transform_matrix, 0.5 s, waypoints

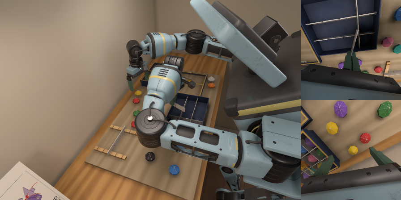R 659 -129 95, 0 0 -100, 33 94 0, 110. L 437 -32 97, 4 -1 -100, 35 94 0, 1. Base. Camera 231 609 693, 34 -68 -65, -92 -38 -9
right matrix: -0.944 0.330 0.000 0.659 0.330 0.944 0.002 -0.129 0.000 0.002 -1.000 0.095; gripper: 0.110
left matrix: -0.937 0.348 0.036 0.437 0.348 0.938 -0.009 -0.032 -0.036 0.004 -0.999 0.097; gripper: 0.001
base: 0.000 0.000 0.000

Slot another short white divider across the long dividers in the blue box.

left matrix: -0.999 -0.013 0.041 0.363 -0.013 1.000 -0.001 -0.107 -0.041 -0.001 -0.999 0.087; gripper: 0.000
